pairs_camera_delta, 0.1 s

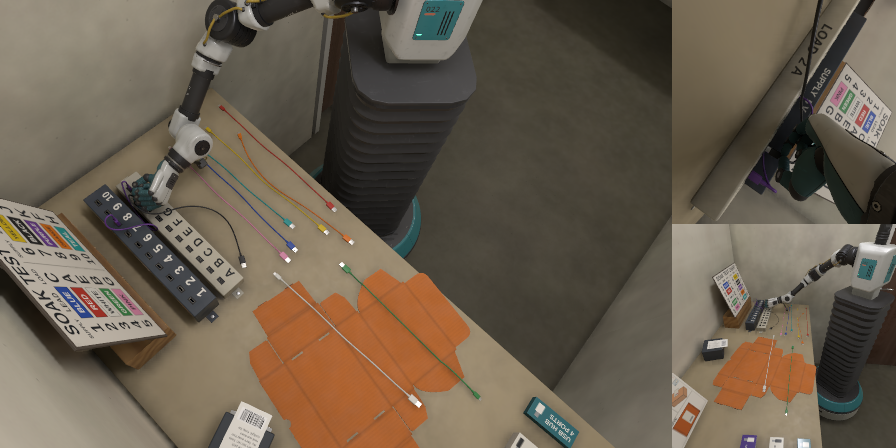R -532 -68 1239, -97 21 8, 19 95 -24, 0, tips 16 37 107, 19 51 108, 7 45 63, -10 43 56, -22 42 51. Base. Camera 2041, 11 -40 -91

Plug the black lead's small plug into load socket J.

position x=+4 y=-4 z=+4 rotation rx=-3.3 ry=+1.9 rz=-1.2 thumb thumb_x=+3 thumb_y=+8 thumb_z=-4 index index_x=+1 index_y=-6 index_z=-4 middle middle_x=+0 middle_y=+0 middle_z=+0 ring ring_x=+0 ring_y=+0 ring_z=+0 little little_x=+0 little_y=+0 little_z=+1 | base forward=+0 left=+0 turn_left=+0.0
